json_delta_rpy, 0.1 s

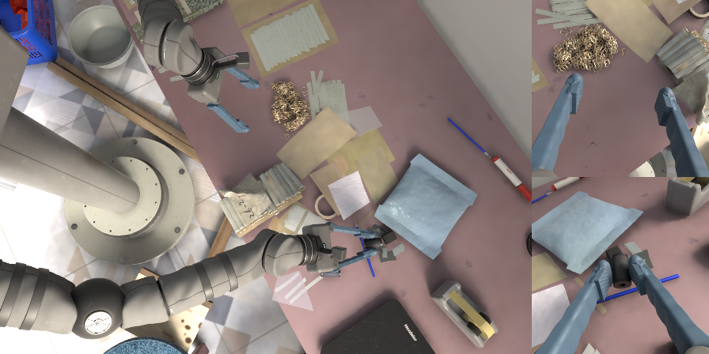R 832 -38 792, 84 28 -47, 31 -95 -1, 21. L 497 195 883, 50 0 -87, 0 -100 0, 90. Camera 615 -126 1750, -4 19 -98, 98 21 0

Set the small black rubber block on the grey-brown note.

{"right": {"position": {"x": 5.3, "y": 3.6, "z": -3.2}, "grip": 0.09}}
